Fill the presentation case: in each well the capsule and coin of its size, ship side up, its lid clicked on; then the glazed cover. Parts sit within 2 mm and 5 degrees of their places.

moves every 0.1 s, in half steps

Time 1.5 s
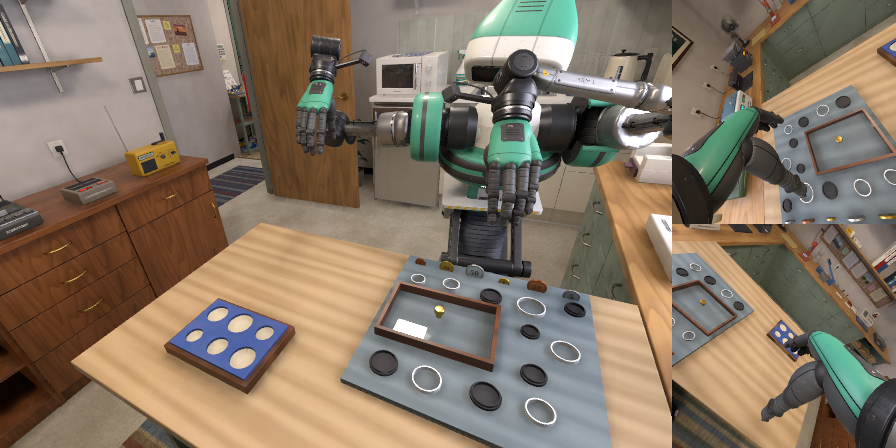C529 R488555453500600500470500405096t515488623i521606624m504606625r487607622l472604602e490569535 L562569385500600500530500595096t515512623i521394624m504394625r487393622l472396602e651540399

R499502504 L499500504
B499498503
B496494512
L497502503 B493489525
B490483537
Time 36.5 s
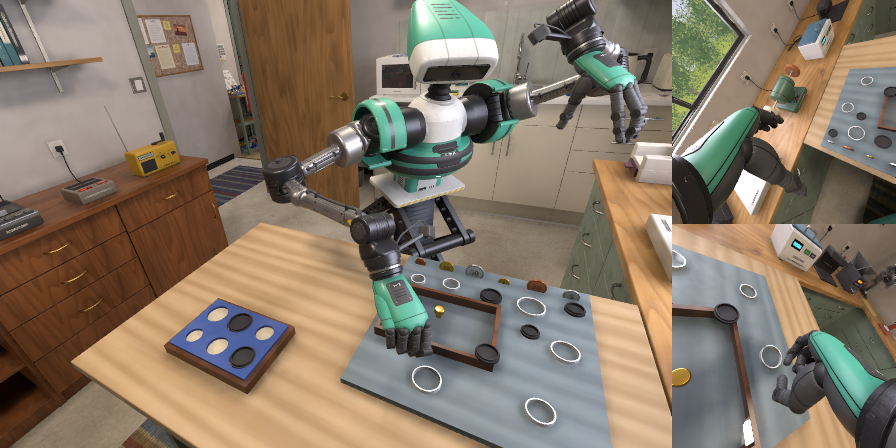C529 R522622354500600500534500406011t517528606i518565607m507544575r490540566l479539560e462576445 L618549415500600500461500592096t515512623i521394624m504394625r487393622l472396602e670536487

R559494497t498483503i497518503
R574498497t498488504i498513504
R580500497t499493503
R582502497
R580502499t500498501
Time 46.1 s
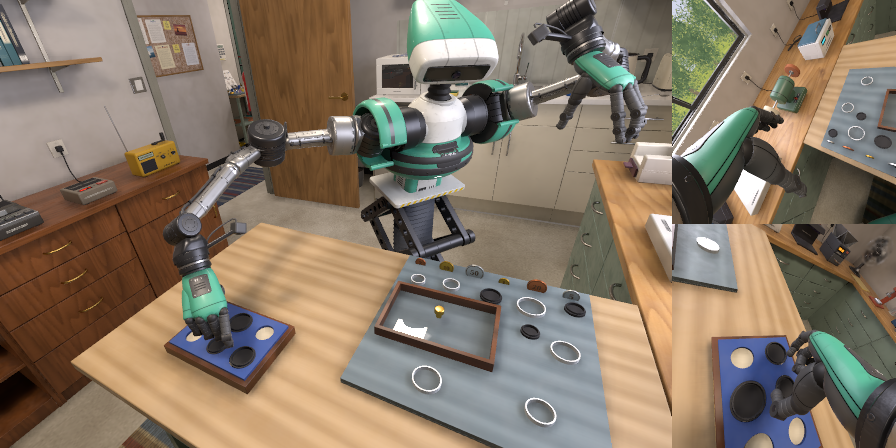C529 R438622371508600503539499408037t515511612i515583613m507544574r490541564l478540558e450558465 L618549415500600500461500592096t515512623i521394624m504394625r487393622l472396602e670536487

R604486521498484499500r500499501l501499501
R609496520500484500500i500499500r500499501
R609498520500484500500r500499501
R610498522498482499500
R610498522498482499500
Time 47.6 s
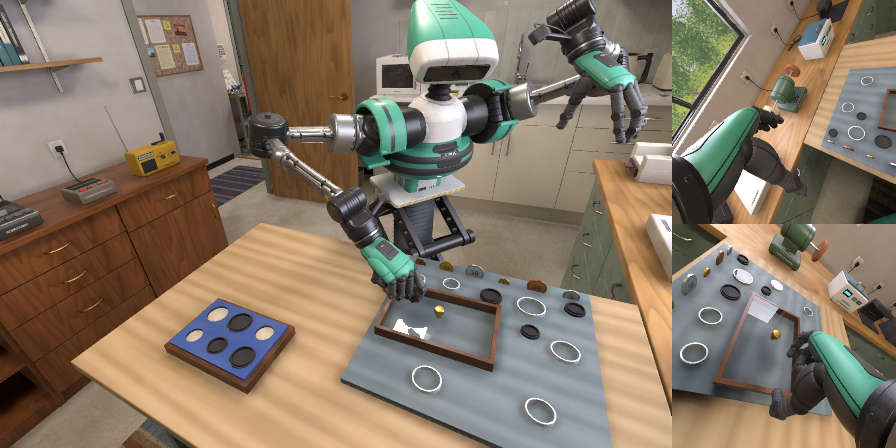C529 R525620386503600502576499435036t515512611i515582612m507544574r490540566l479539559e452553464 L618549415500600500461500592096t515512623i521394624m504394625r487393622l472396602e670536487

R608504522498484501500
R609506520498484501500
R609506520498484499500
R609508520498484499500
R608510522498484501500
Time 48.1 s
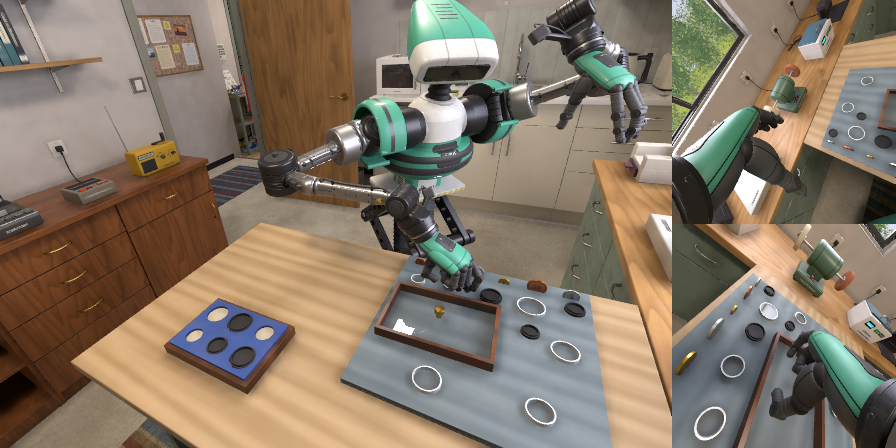C529 R554622391501600501585499447036t515512611i515582612m507544574r490540566l479539559e459573449 L618549415500600500461500592096t515512623i521394624m504394625r487393622l472396602e670536487

R606512521498484501500
R597516518498484501500
R585520517499486502500e563548458
R563522512500490500500
R539522508498494499500
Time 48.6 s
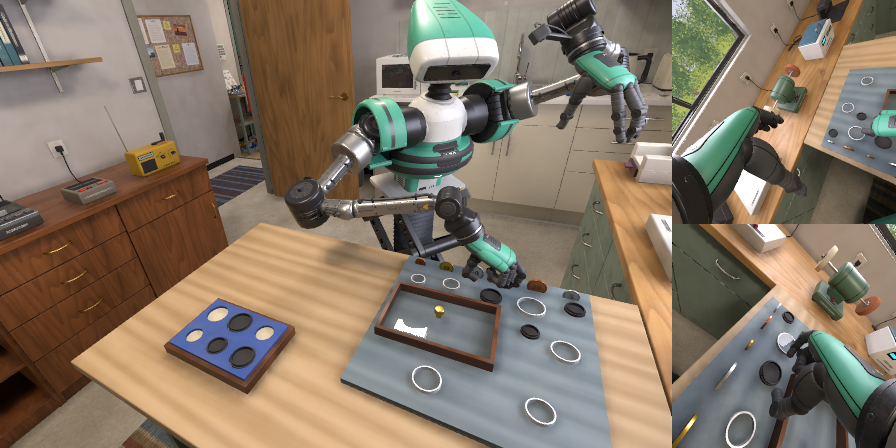C529 R575626395500600501590500456036t516512611i515582612m507544574r490540566l479539559e475589436 L618549415500600500461500592096t515512623i521394624m504394625r487393622l472396602e670535487

R519518506498496499500
R508510502
hold
hold
hold
R498522501
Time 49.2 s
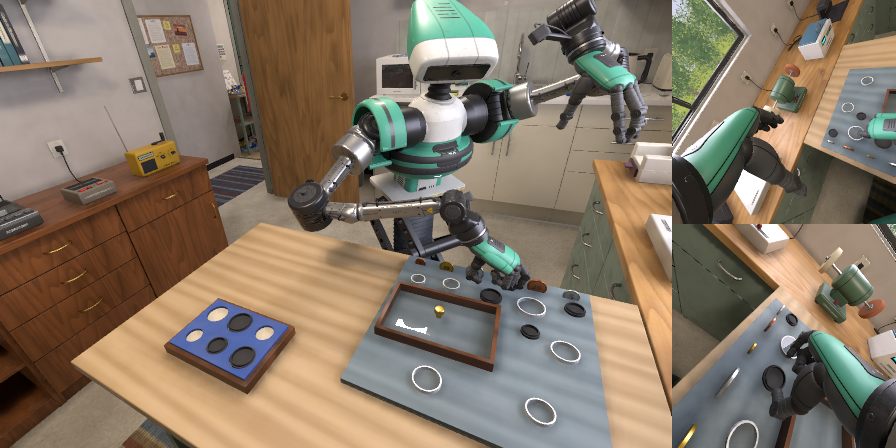C529 R577628396500600500591500458036t516512611i515582612m507544574r490540566l479539559e477591436 L618549415500600500461500592096t515512623i521394624m504394625r487393622l472396602e670536487

R496544501
R496546499
R498532499
R499518502
hold
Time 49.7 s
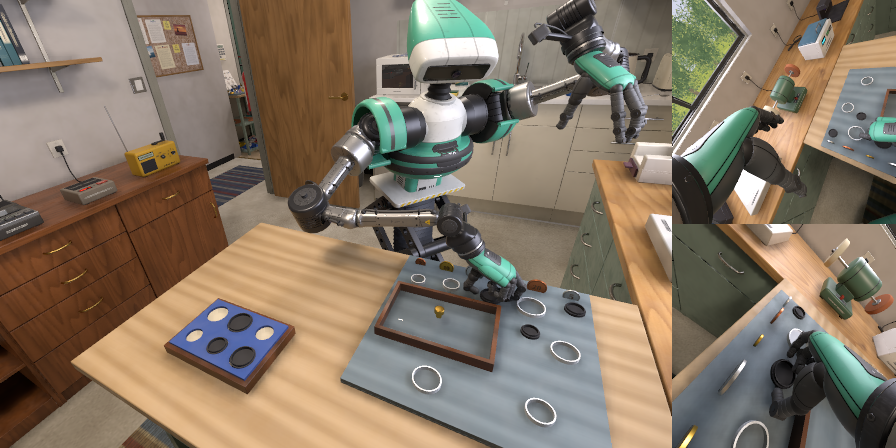C529 R577636396500600500591500458036t515512611i515582612m507544574r490540566l479539559e476593437 L618549415500600500461500592096t515512623i521394624m504394625r487393622l472396602e670536487

hold
hold
Rt501505496i501495496
R498506499
R498504499i501495497
Rt500504499i500497499
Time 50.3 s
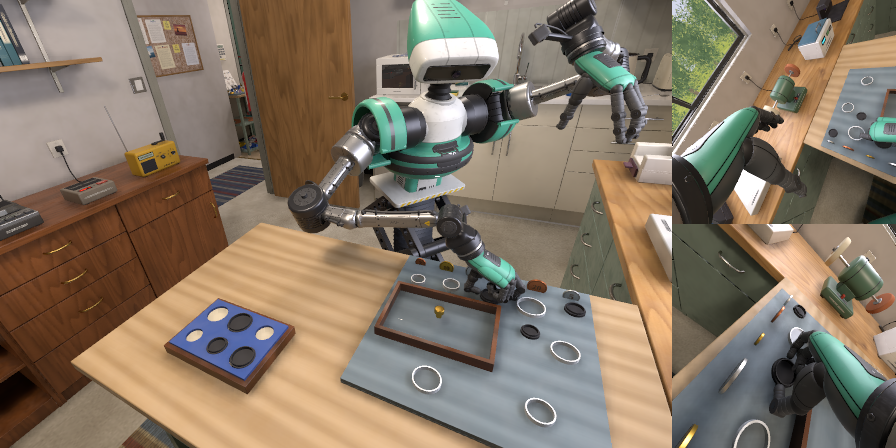C529 R576636395500600500591500458028t516517607i516577608m507544574r490540566l479539559e476593437 L618549415500600500461500592096t515512623i521394624m504394625r487393622l472396602e670536487

Rt501505500i501495500
Rt501505500i501495500
Rt500500499i500499499
R500498500t499502498i500497498m500500499r500500499
R500478500t499503499i500496498m500500497r500500497l500500498
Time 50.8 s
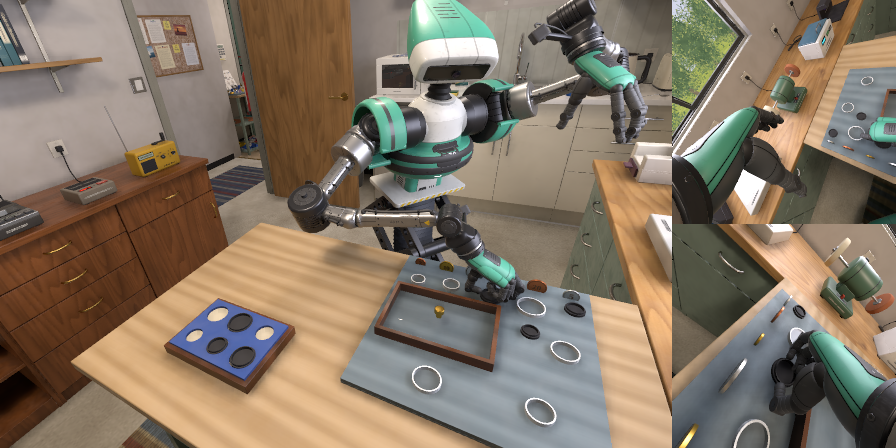C529 R576636396500600500591500458025t517519607i516574608m507544574r490540566l479539559e476593437 L618549415500600500461500592096t515512623i521394624m504394625r487393622l472396602e670536487

R494454500t500504499
R463448499500508500500t501505499i501495499m500500497r500500497l501500497
R428454497500516500500i501494499m500500497r500500497
R404468499502520501500t500506499i501493498m500500497l501501498
R394480500502520501500m500500497r500500497l500500498
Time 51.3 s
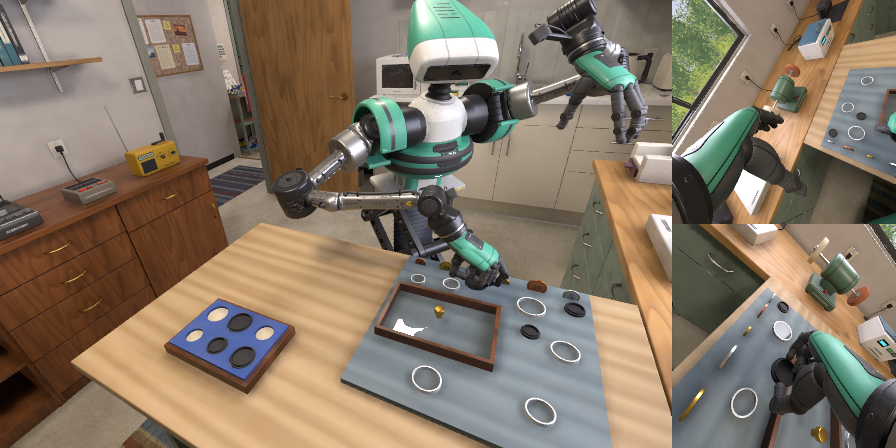C529 R563624395500600499586500449025t517519607i516574608m507544569r490540561l479540555e466582443 L618549415500600500461500592096t515512623i521394624m504394625r487393622l472396602e670536487

R388490498502520501500
R388494496500522500500t500507498m500500497r500501497l500500498
R388494496500522500500
R388496498502520501500m500500497l500501498e475396576
R387496496502522501500
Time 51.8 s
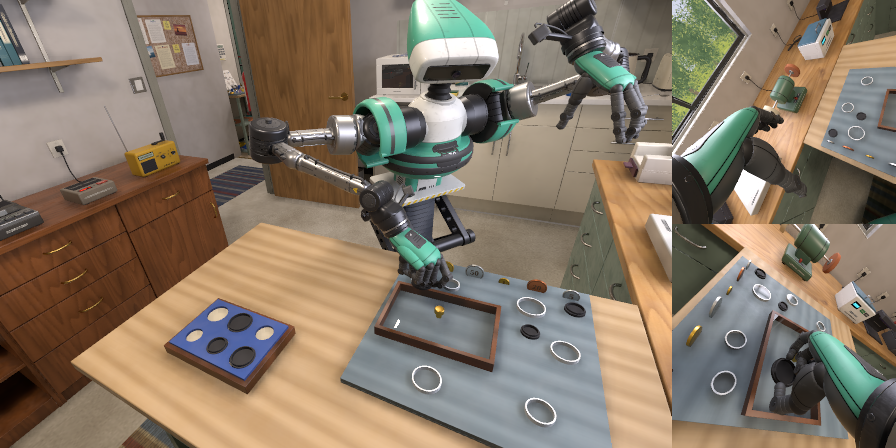C529 R534622395500600499575500434025t516519607i516574608m507544565r490541557l479540553e452553463 L618549415500600500461500592096t515512623i521394624m504394625r487393622l472396602e670536487

R387498496500522500500m500501498r499501499
R387500496502522501500
R387500496502522501500r500501499l500501499
R387502496499522502500
R387502496499520502500
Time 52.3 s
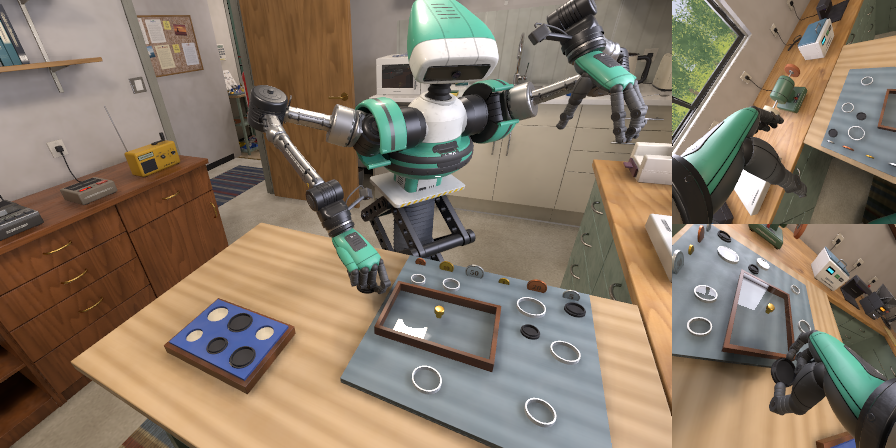C529 R503621394500600499560499420025t516519607i516574608m507545563r490542556l478542551e451539480 L618549415500600500461500592096t515512623i521394624m504394625r487393622l472396602e670536487

R388502496502520501500
R388504498502522501500
R388506498499522502500
R388506496499522502500
R387506496502522501500
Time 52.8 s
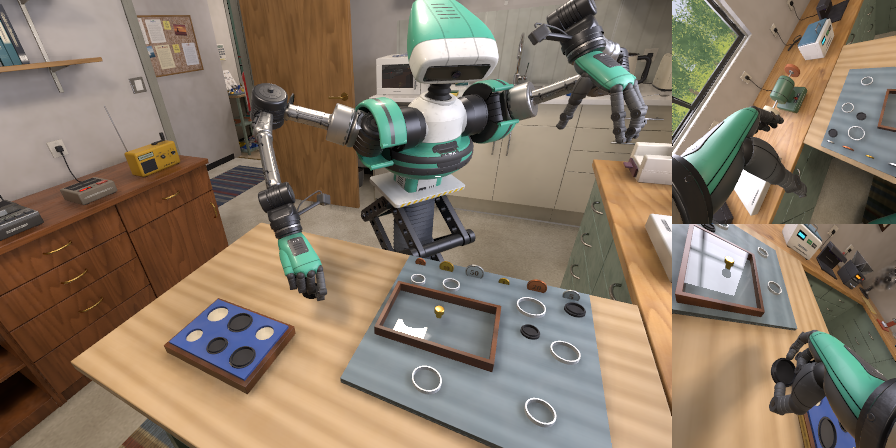C529 R473621393501600499543499410025t516519607i516574608m507545563r490542556l478542551e450540490 L618549415500600500461500592096t515512623i521394624m504394625r487393622l472396602e670536487

R387508496502522501500
R388510498499520502500
R388510498499520502500
R388512496499522502500
R390516497501522502500
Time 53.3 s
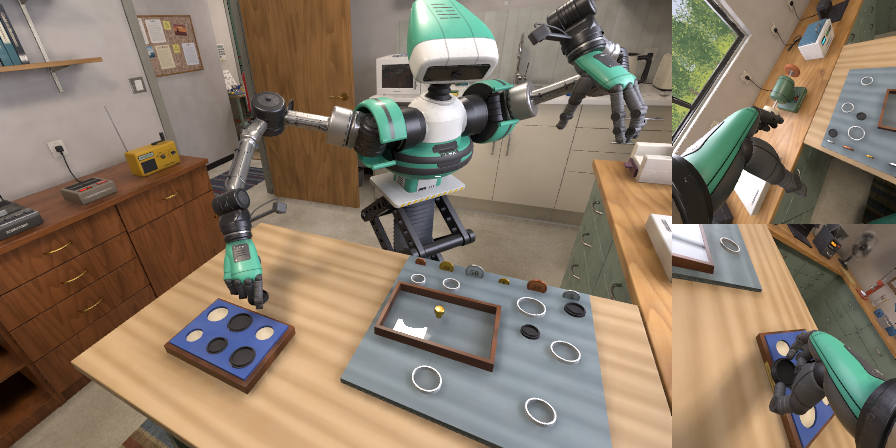C529 R443623393501600500525499403025t516519607i516574608m507545563r490542556l478542551e449546492 L618549415500600500461500592096t515512623i521394624m504394625r487393622l472396602e670536487

R399520497501520502500
R411522497499518502500
R432524498499514502500
R454526499499510502500
R477518499
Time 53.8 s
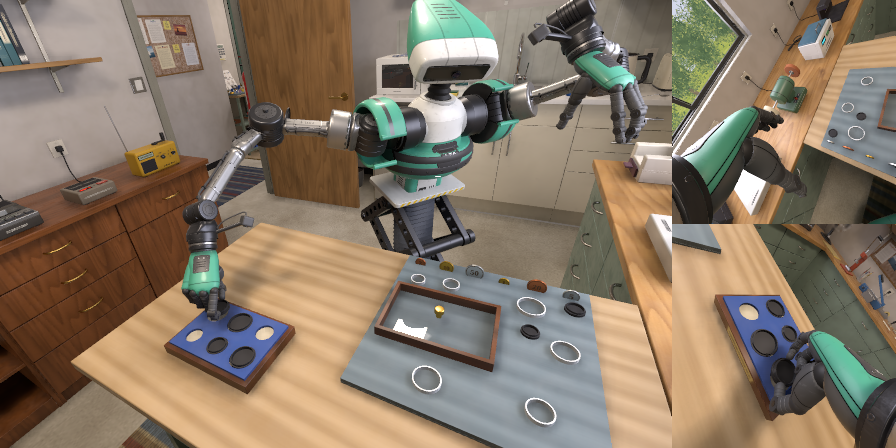C529 R422629392501600500510500401025t516519607i516574608m507545563r490542556l478542551e447552488 L618549415500600500461500592096t515512623i521394624m504394625r487393622l472396602e670536487

hold
hold
hold
hold
hold
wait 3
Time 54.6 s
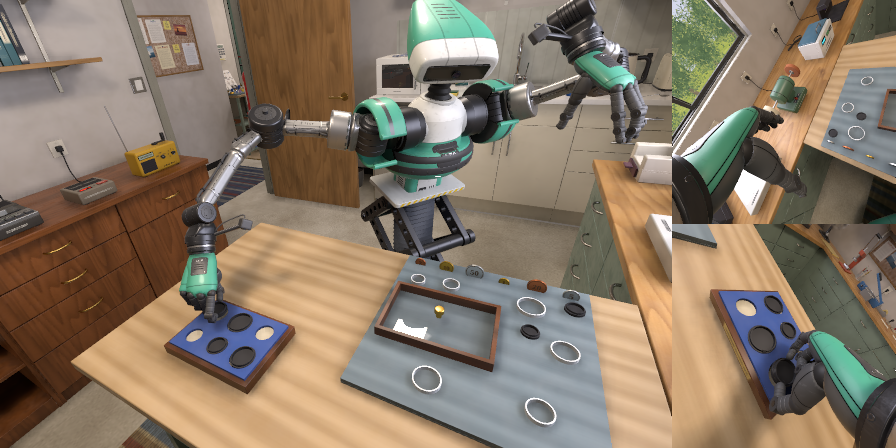C529 R421630392500600500510500400025t516519607i516574608m507545563r490542556l478542551e447552488 L618549415500600500461500592096t515512623i521394624m504394625r487393622l472396602e670536487

R500506500501502511500
R500510500501502523500
R502510501500500529500
R504512501500498527500
R502514501
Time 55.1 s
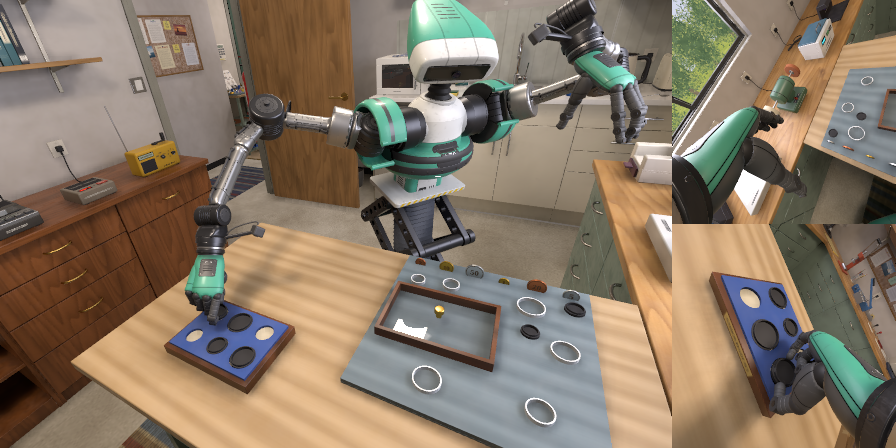C529 R421631392481598501509503400025t516519607i516574608m507545563r490542556l478542551e449545486 L618549415500600500461500592096t515512623i521394624m504394625r487393622l472396602e670536487

R500514500500500506500
hold
hold
hold
R500506500t500504499i501497500
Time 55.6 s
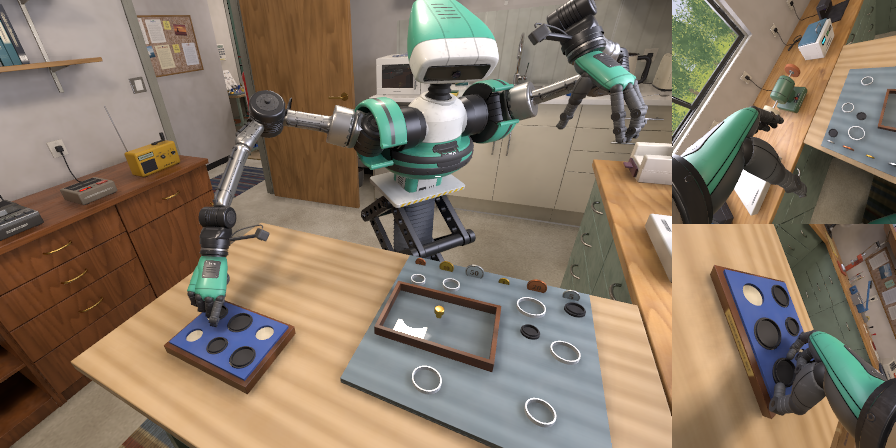C529 R421632392478598500509502400026t516519607i516574607m507545563r490542556l478542551e449544485 L618549415500600500461500592096t515512623i521394624m504394625r487393622l472396602e670536487

R500500500t500500499i500500501
R500478500t499499500i500501500
R506456500501498498500t499498501i499502500e507478512
R534452498502488499500t499495503i499504502m500499502r500499502l500499501e508476517
R569462493502478499500t500495504i499506505m500499506r500499504l500499504
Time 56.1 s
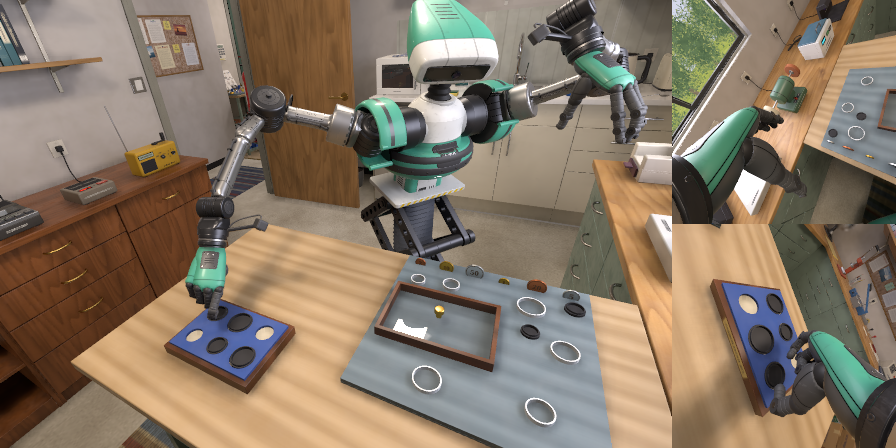C529 R424625392479598501512503401029t515516608i516577608m507544564r490542557l478541551e450541487 L618549415500600500461500592096t515512623i521394624m504394625r487393622l472396602e670536487

R593476488503470497500t500496503m500498507l500499503
R605488485504466495500m500500506r500499506l501499505
R609496484504466495500m500500505
R611498485505466497500r500500504l500500503
R610498487505464497500m500500502r500500502l500500502
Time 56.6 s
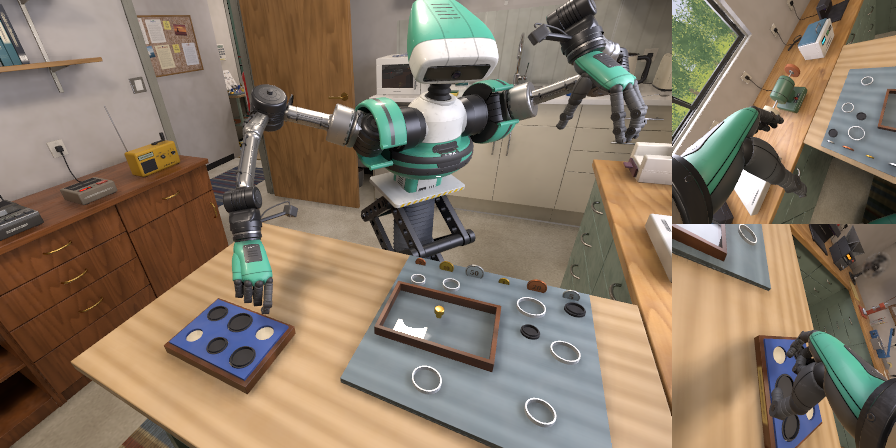C529 R451621388482598498541506409035t516512611i515581612m507543573r490540564l479540557e450540487 L618549415500600500461500592096t515512623i521394624m504394625r487393622l472396602e670536487

R610498487504464495500r500500502
R608500486504466495500
R608500486504466495500m500500501l500499501
R611500485504464495500
R611500485503464497500
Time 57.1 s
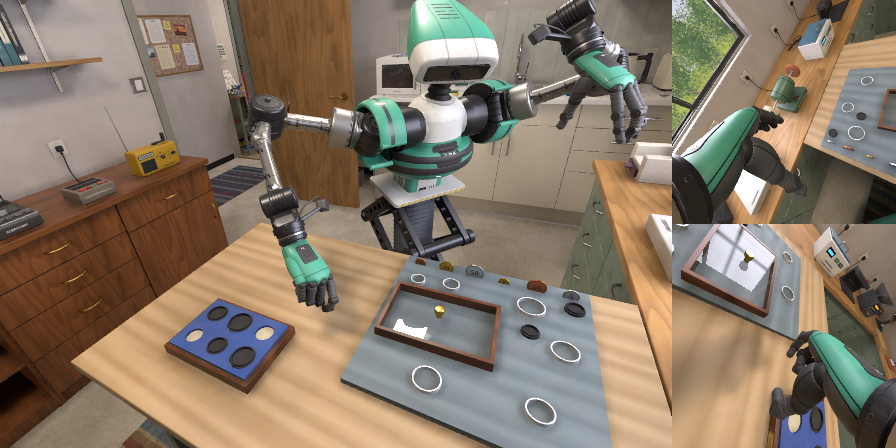C529 R477620384485599496566507425035t516512611i515581612m507543574r490540566l478539559e449546479 L618549415500600500461500592096t515512623i521394624m504394625r487393622l472396602e670536487

R610502487503466497500l501500500
R608502486504466495500
R609502484504464495500
R609502484503464497500
R608504486503466497500
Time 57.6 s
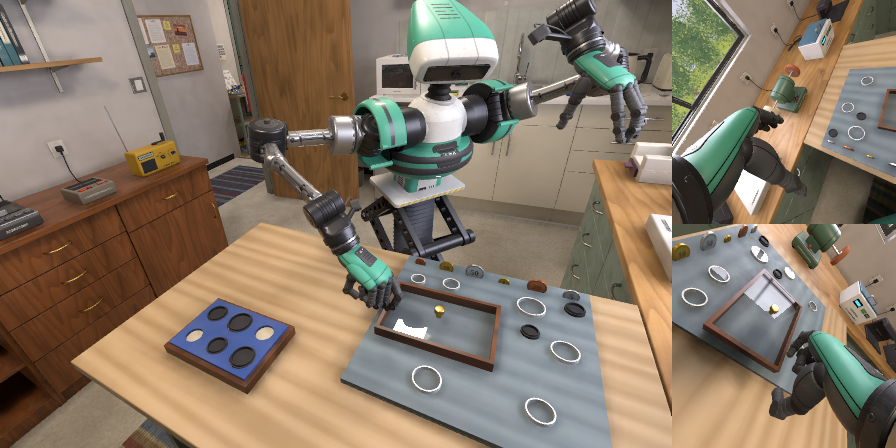C529 R510620379490599495588507454035t516512611i515581612m507543574r490540566l479539559e452558462 L618549415500600500461500592096t515512623i521394624m504394625r487393622l472396602e670536487

R608504486503466497500
R611504485503466497500
R611504485503466497500
R609504484503466497500
R609506484503466497500
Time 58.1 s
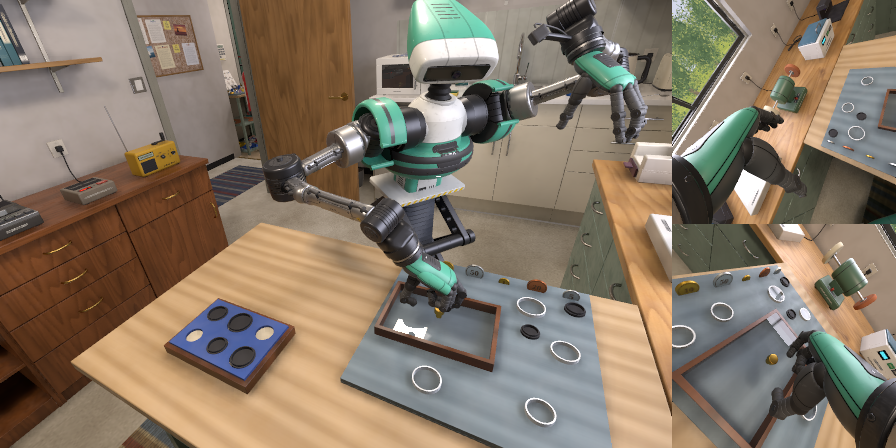C529 R539621375494600497599505484035t516512611i515581612m507543574r490540566l479539559e465576442 L618549415500600500461500592096t515512623i521394624m504394625r487393622l472396602e670536487

R609508484501464496500
R610510487501464496500
R610510487503466497500
R606512486503466497500e605514448
R598516485503468497500
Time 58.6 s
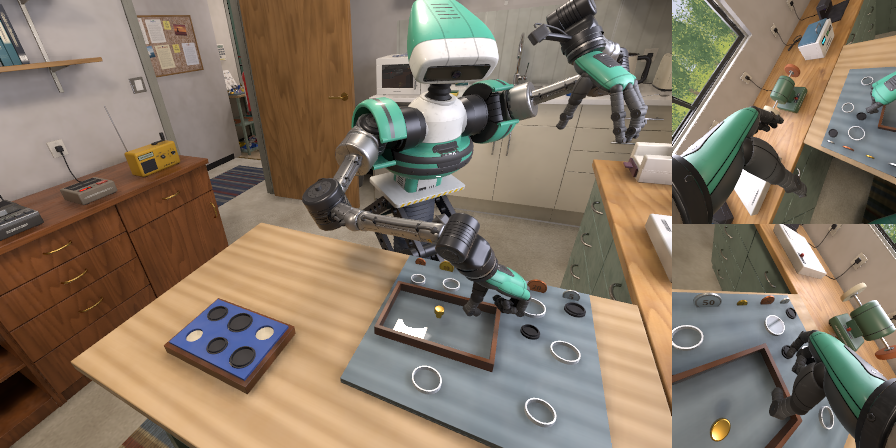C529 R569623371498600499599502517035t516512611i515581612m507543574r490540566l479539559e491586425 L618549415500600500461500592096t515512623i521394624m504394625r487393622l472396602e670536487

R587518488501472498500
R565522492501480498500
R541522495501486498500
R520518497499492498500
R507508498498496499500
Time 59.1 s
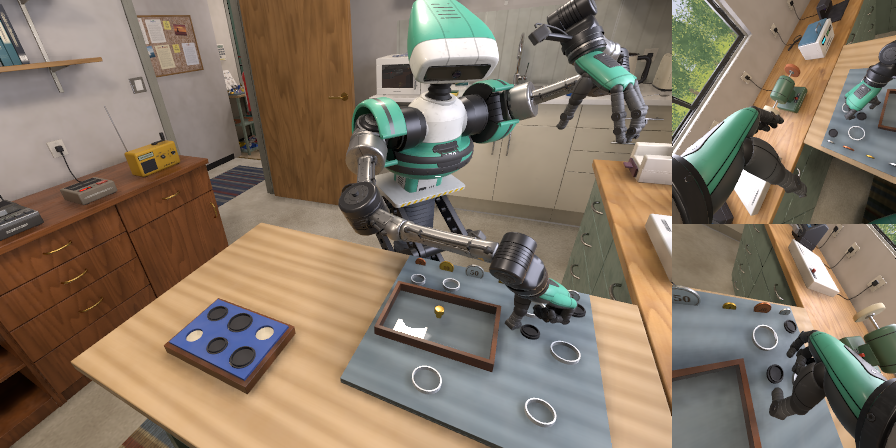C529 R584628369500600500594500534035t516512611i515581612m507543574r490540566l479539559e509587420 L618549415500600500461500592096t515512623i521394624m504394625r487393622l472396602e670536487

R501504498
R500502500
hold
hold
R501522502
R505540504
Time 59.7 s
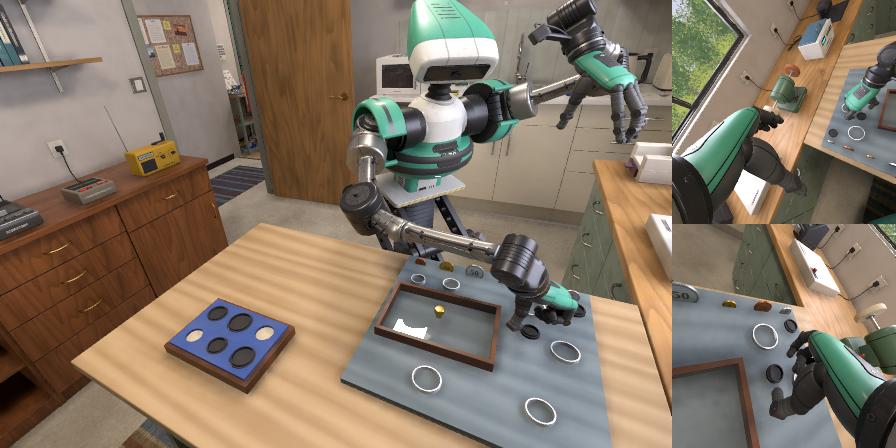C529 R584629369500600500594500535035t516512611i515581612m507543574r490540566l479539559e509587420 L618549415500600500461500592096t515512623i521394624m504394625r487393622l472396602e670536487

R505544504
R503532503
R501518502
hold
hold
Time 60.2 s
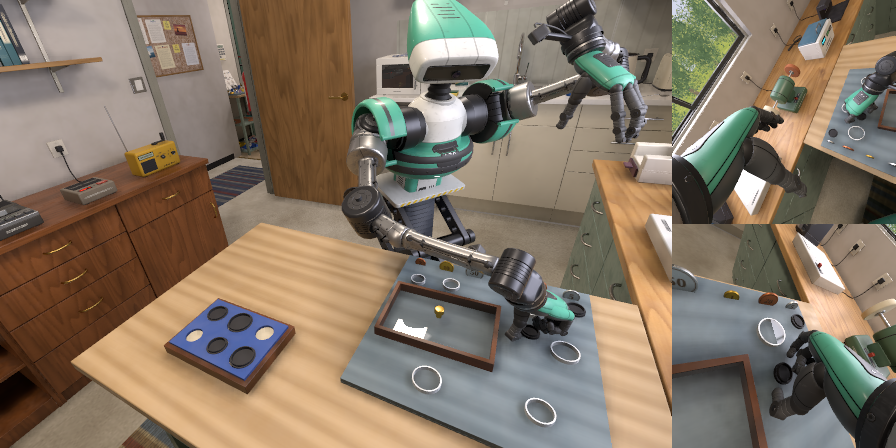C529 R585635370500600500594500535035t515512611i515581612m507543574r490540566l479539559e510590421 L618549415500600500461500592096t515512623i521394624m504394625r487393622l472396602e670536487

hold
R500506500t501505496i501496496
R498504499
Ri501496497
Rt500504498i500497499
R500502500t500505499i500495500
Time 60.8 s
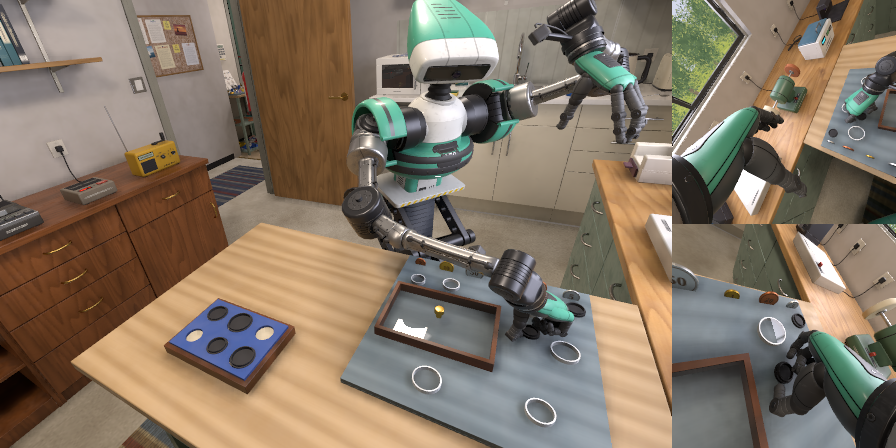C529 R585636369500600500594500535027t516518607i516576608m507543574r490540566l479539559e510590421 L618549415500600500461500592096t515512623i521394624m504394625r487393622l472396602e670536487

Ri501495500
Rt501503500i501495500
Ri501495500
Ri500495500
Rt500502500i500495500
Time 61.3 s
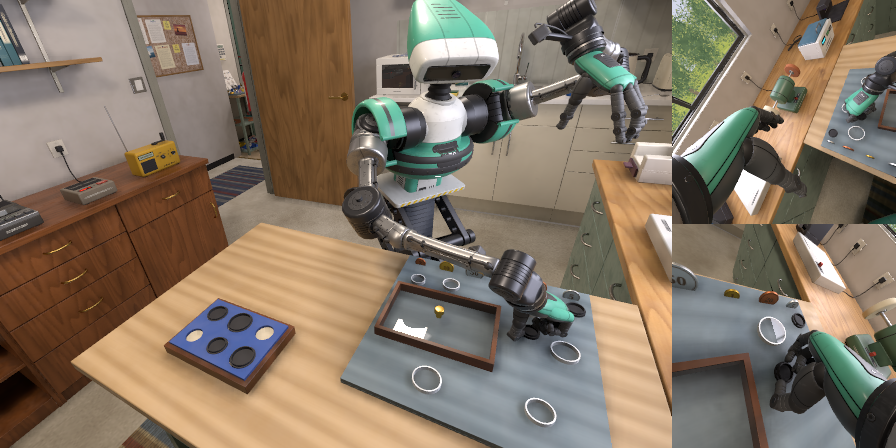C529 R585636369500600500594500535018t517523606i517568608m507543574r490540566l479539559e510590421 L618549415500600500461500592096t515512623i521394624m504394625r487393622l472396602e670536487

Ri499500500
R500498500i500498499m500500499
R500478500t500504499i501495498m500500497r500500497l500500498
R494456500500502500500t500505498i501493497
R466448502500510500500m500500497r500500497l501500497
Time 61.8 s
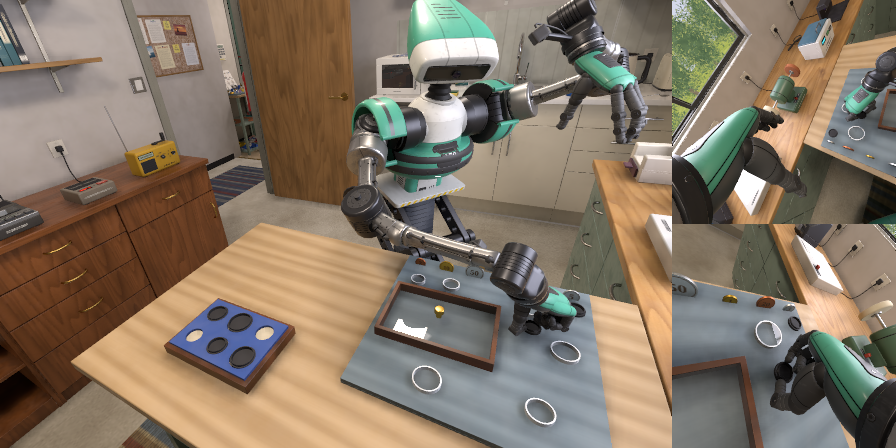C529 R585631369500600500594500534017t517524607i517568608m507543572r491540564l479539558e509589421 L618549415500600500461500592096t515512623i521394624m504394625r487393622l472396602e670536487

R434454505501520498500t500506498i501492497m500500497r500500497e419482512
R407468504501528498500m500500497l501501497
R396482505502530501500m500500497r500500497
R392490505502530501500
R392492505502530501500m500500497r499500497l500500498
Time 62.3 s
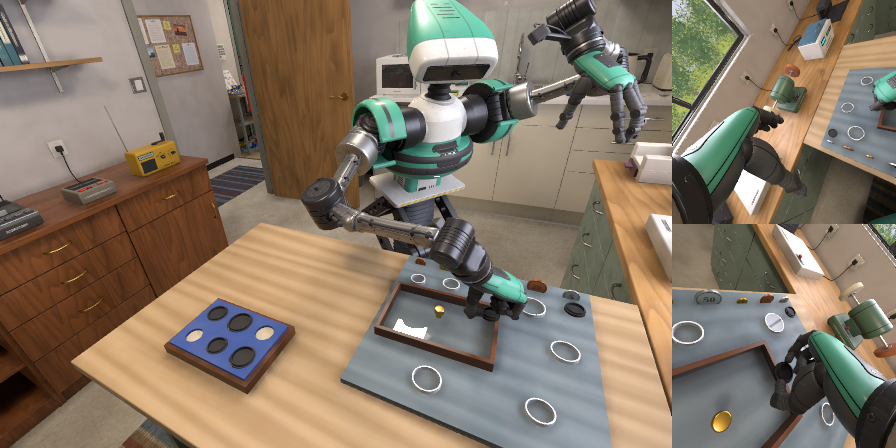C529 R561623371500600500599500511017t517524607i517568608m507543568r491540560l480540554e485585428 L618549415500600500461500592096t515512623i521394624m504394625r487393622l472396602e670536487

R393494504500530500500
R393496504500530500500m500500497r500501498l500500498
R390498505502530501500
R392498505502530501500
R393498504500530500500m500501499r499501499l500501499
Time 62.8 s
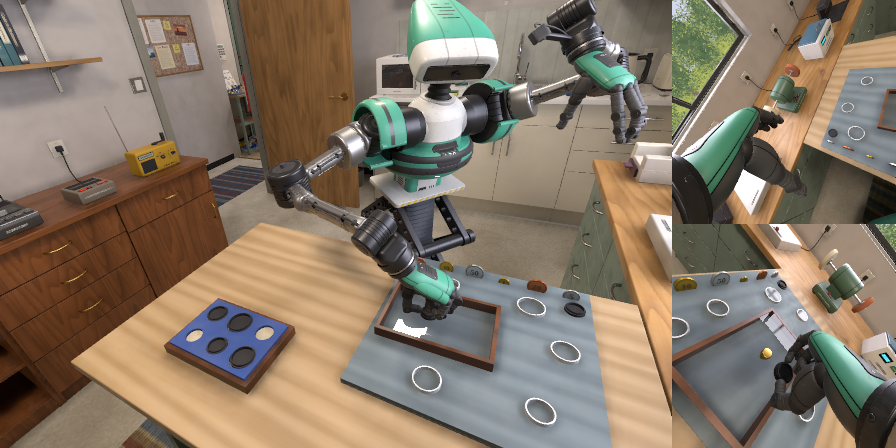C529 R535621372500600500599500485017t517524607i517568608m507543564r491541557l479540552e463576443 L618549415500600500461500592096t515512623i521394624m504394625r487393622l472396602e670536487

R393500504500530500500
R390500505502530501500
R390502505502530501500t500507497m500501499r500501499l500501499
R392502505502530501500e473446555
R392502505500530500500e481450549
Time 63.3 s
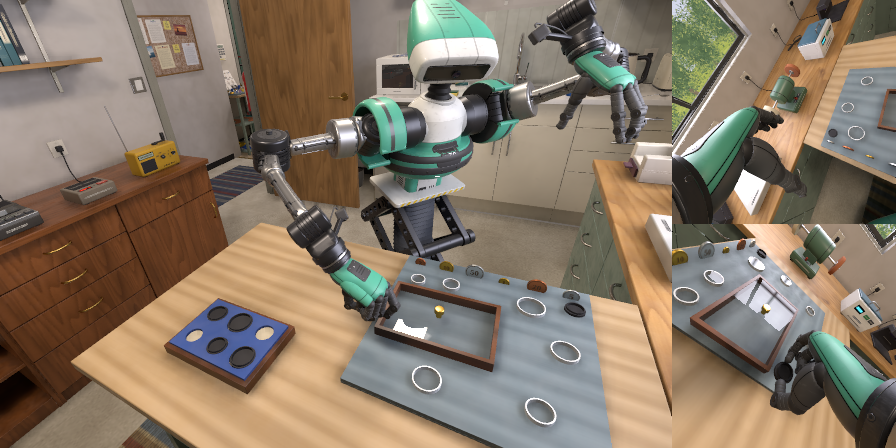C529 R503621373500600500590500456018t517524607i517568608m507545563r490542556l478542551e453560459 L618549415500600500461500592096t515512623i521394624m504394625r487393622l472396602e670536487

R391502503500530500500e487454544
R390504505502530501500e491464539
R390504505500530500500
R390506505499530502500
R393506504499530502500
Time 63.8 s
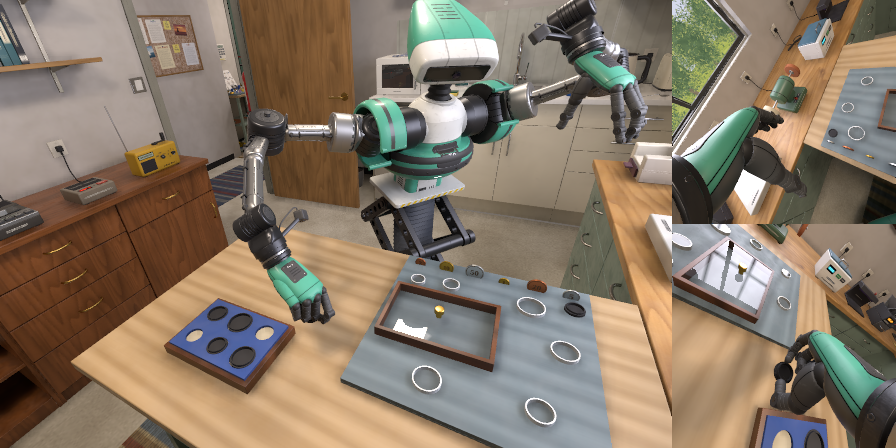C529 R474621374500600500574499433018t517524607i517568608m507545562r490542556l478542550e450551469 L618549415500600500461500592096t515512623i521394624m504394625r487393622l472396602e670536487

R393506504502530501500
R393508504502530501500
R392508505499530502500
R392510505499530502500
R392510505499530502500
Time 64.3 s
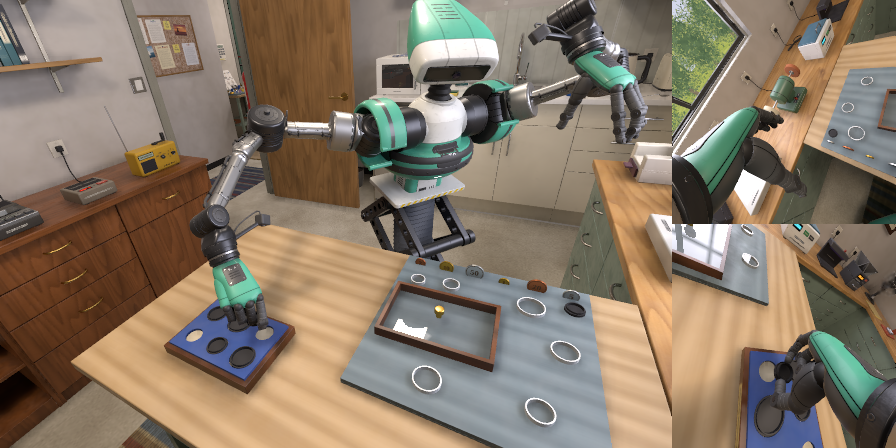C529 R445622376500600500553500415018t517524607i517568608m507545562r490542556l478542550e450551472 L618549415500600500461500592096t515512623i521394624m504394625r487393622l472396602e670536487

R393514504499530502500
R394516504499530502500
R403518505500528500500
R416520502500524500500
R437524502501520502500
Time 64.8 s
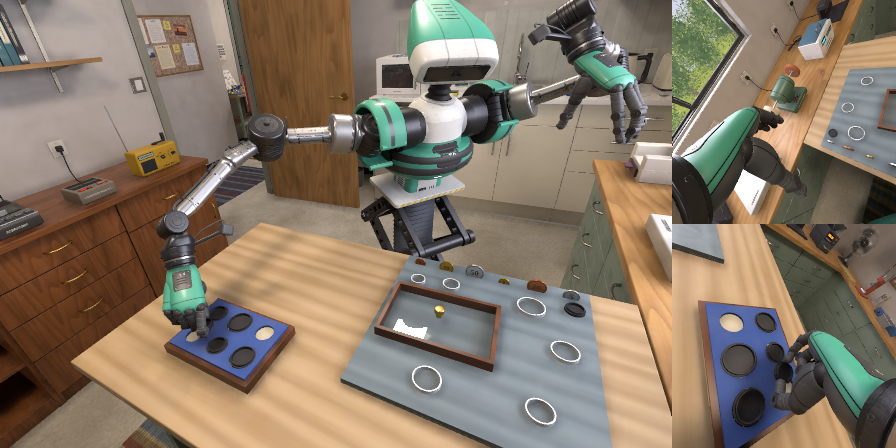C529 R419626377501600500529500404018t517524607i517568608m507545562r490542556l478542550e450556468 L618549415500600500461500592096t515512623i521394624m504394625r487393622l472396602e670536487

R458526502501514502500
R479518502499508502500
hold
hold
hold
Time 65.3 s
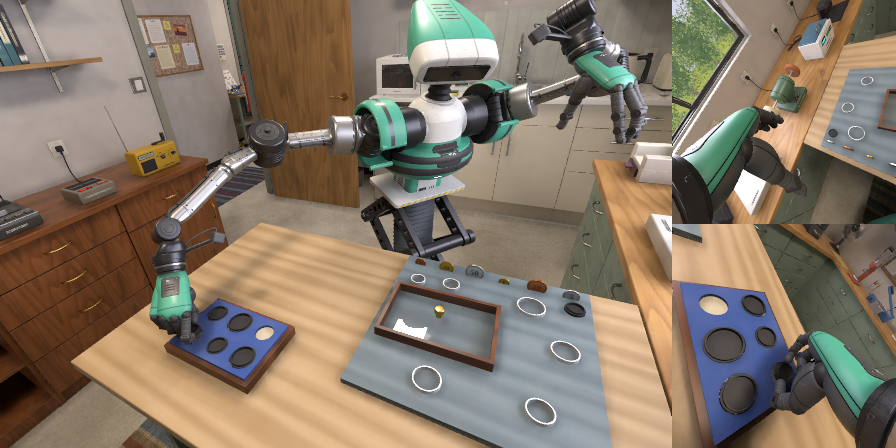C529 R413630377500600500522500402018t517524607i517568608m507545562r490542556l478542550e450559465 L618549415500600500461500592096t515512623i521394624m504394625r487393622l472396602e670536487

hold
hold
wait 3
R502506501497500512500
R502510499494500521500
R504510501492500527500
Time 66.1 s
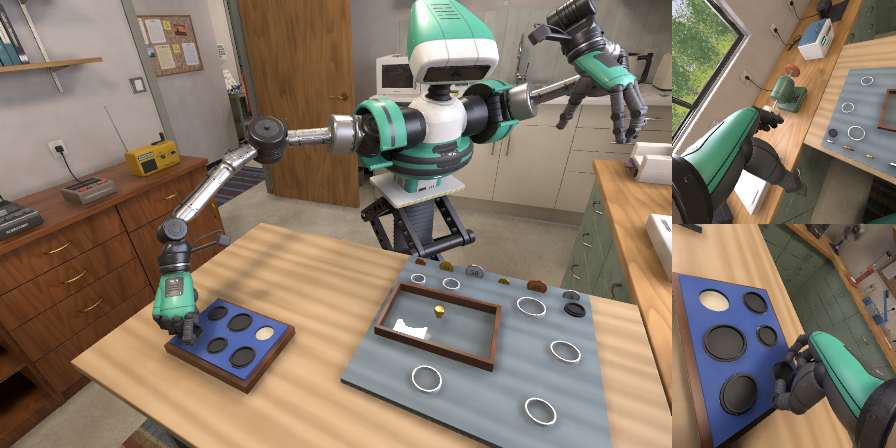C529 R413630377495600499522500403018t517524607i517568608m507545562r490542556l478542550e450556468 L618549415500600500461500592096t515512623i521394624m504394625r487393622l472396602e670536487

R506508502493500525500
R504510501495500515500
R502512499
R500512500
hold
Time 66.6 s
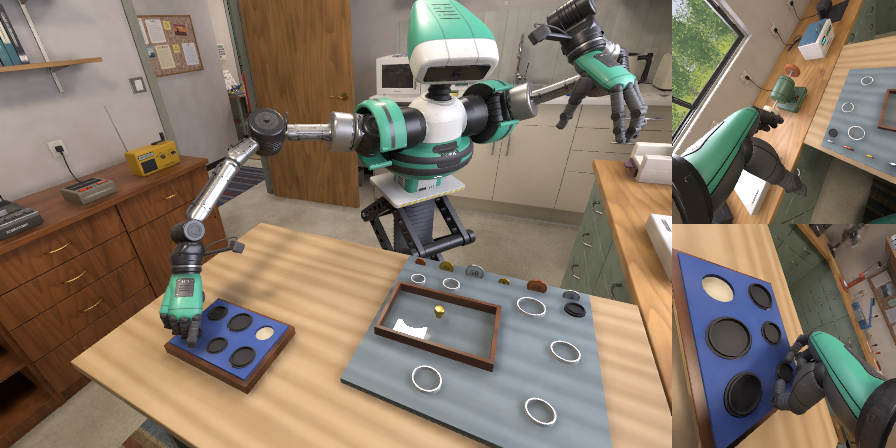C529 R413632377480598495522499402018t517524607i517568608m507545562r490542556l478542550e449553471 L618549415500600500461500592096t515512623i521394624m504394625r487393622l472396602e670536487

hold
R500506500t499505497i501494498r500501500
R500500500t500502499i501498499r500501500
R500478500500500500500t500499500i500501500r500499500
R504454499t500498500i500501500r500499500
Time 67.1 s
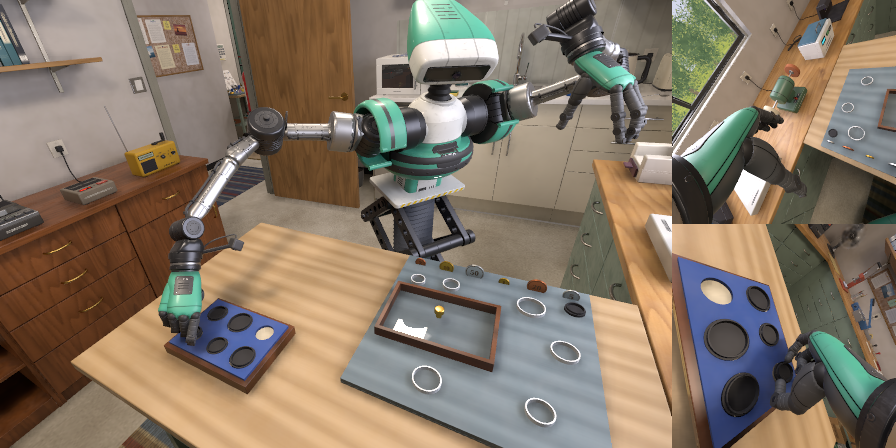C529 R413630377481598495522499402018t517524607i517568608m507545562r490543556l478542550e449552471 L618549415500600500461500592096t515512623i521394624m504394625r487393622l472396602e670536487

R525442501500494500500t500497500i500502500
R551448503502488499500t499494500i499507500m500499504r500499504l501498502
R580468503502484499500t498490504i498512503m500498507l500498505
R601488503503480497500i498510504m500499508r500499507l500499504
R612500504503478497500m500500506l500499506
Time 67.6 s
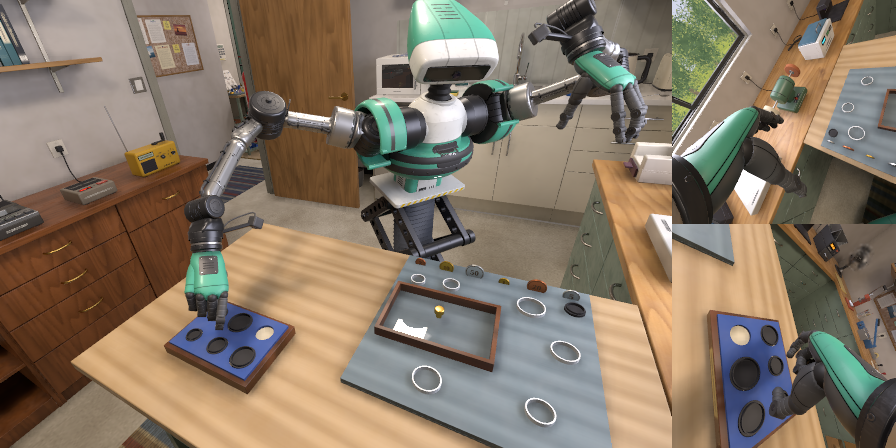C529 R432619377482598494535500406034t515513611i515580611m507543570r490540562l478540555e450543477 L618549415500600500461500592096t515512623i521394624m504394625r487393622l472396602e670536487

R613502504503476497500m500500505r500500504
R613502504503476497500
R613502504503476497500r500500502l500500502
R613502506503478497500
R613502506503478497500
